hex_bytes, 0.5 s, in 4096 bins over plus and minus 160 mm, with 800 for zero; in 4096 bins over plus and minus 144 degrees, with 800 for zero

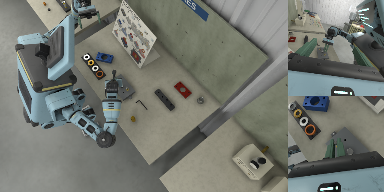R -259 1302 631, -9 76 64, 99 1 13, 8. L -382 1035 896, 27 7 -96, -96 -3 -27, 110. Base. Camera 1390, -4 93 36, 100 4 0

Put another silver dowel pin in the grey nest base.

7368098D7800800800FFE800800800800800800000800800800
